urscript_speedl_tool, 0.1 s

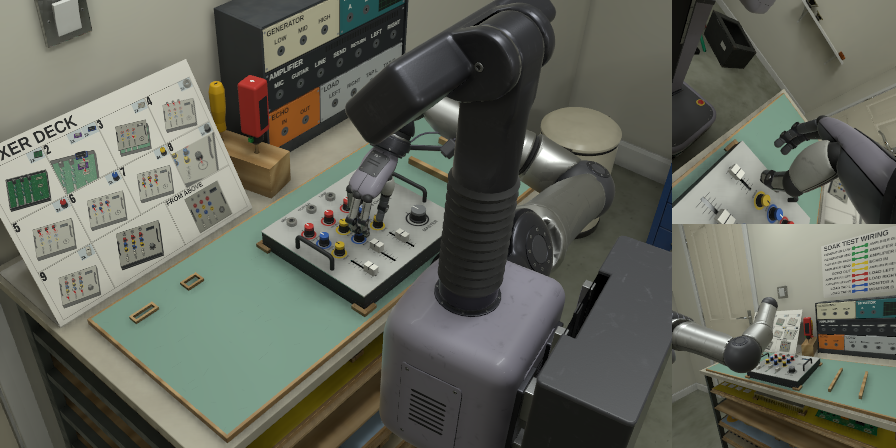R 55 814 989, -2 100 -1, -65 -2 -76, 31, tips 12 17 104, 20 61 105, 6 61 105, -8 34 54. Base. Camera 970, 0 64 77, 100 0 0

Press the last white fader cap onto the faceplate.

speedl(in_tool([0.000, 0.000, 0.000, 0.00, 0.00, 0.00]), a=5)
rq_move(156)
set_thumb([0.000, 0.000, 0.000])
set_index([0.000, 0.000, 0.000])
set_middle([0.000, 0.000, 0.000])
set_ring([0.000, 0.000, 0.000])
set_base([0.000, 0.000, 0.00])
